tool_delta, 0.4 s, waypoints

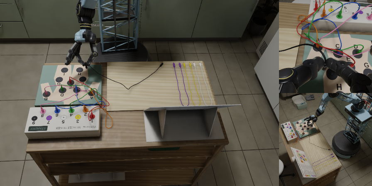R -239 1011 963, 1 69 -72, -100 -2 -4, 1, tips 0 -14 176, 30 94 176, 0 10 178, -30 101 175. Base. Camera 1970, 5 80 60, 100 -6 0

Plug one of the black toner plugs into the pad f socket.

R480528534500501499499t500508497i500500500m500489495r500506496 B500500500
